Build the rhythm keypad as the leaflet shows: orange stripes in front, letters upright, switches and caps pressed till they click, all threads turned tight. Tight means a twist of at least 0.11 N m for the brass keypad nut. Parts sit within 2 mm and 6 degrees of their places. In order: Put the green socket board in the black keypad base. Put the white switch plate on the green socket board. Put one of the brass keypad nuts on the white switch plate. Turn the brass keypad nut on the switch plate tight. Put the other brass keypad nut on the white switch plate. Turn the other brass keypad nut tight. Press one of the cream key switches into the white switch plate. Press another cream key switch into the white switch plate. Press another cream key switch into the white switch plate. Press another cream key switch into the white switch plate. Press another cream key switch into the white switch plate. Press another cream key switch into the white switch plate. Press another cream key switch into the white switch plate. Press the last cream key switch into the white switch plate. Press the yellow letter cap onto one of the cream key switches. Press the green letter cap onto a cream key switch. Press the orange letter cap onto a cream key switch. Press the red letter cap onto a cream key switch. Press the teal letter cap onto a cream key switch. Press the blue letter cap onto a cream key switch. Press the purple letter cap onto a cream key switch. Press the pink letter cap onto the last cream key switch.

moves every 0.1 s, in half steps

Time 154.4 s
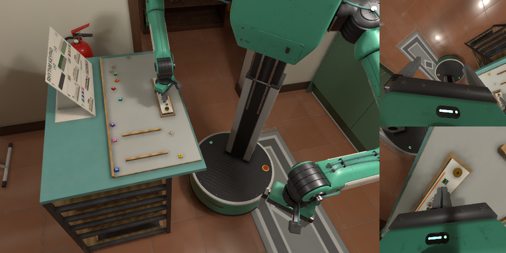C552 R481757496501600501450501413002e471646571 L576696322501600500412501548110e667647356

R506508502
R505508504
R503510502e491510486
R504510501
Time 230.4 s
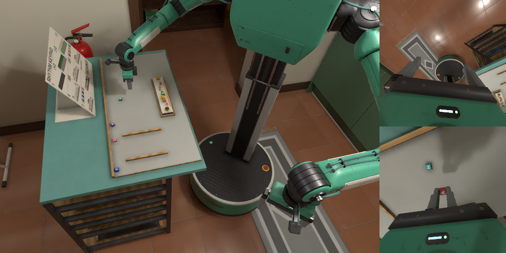C552 R437751511500600501494499600017e503669577 L576696322501600500412501548110e667647356

R581500469498564499500
R581500469498566499500
R583502470500566500500
R582502472501564498500
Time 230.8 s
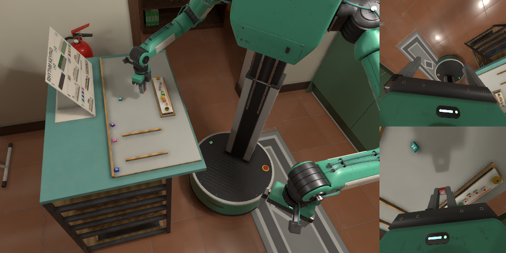C552 R455751504500600500543500590017e522679572 L576696322501600500412501548110e667647356

R580500471500564500500
R580502471500564500500
R580502471500564500500
R579502469500564500500e569538437
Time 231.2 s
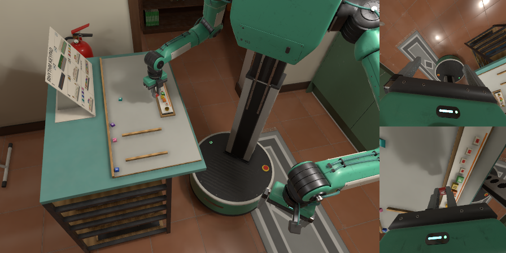C552 R472751498501600500581500559017e543688562 L576696322501600500412501548110e667647356

R576508473500560500500
R559516479500546500500
R534524488500526500500
R515522497500512500500
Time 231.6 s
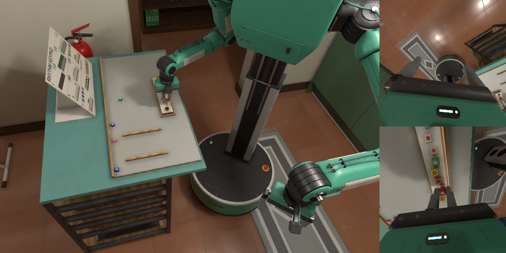C552 R485754492501600500596499527017e559691553 L576696322501600500412501548110e667647356

hold
hold
hold
R504502501
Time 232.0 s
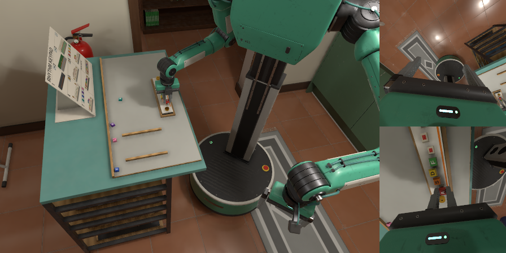C552 R485755492501600500597499525017e560691552 L576695322501600500412501548110e667647356

hold
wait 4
R502502501
hold
hold
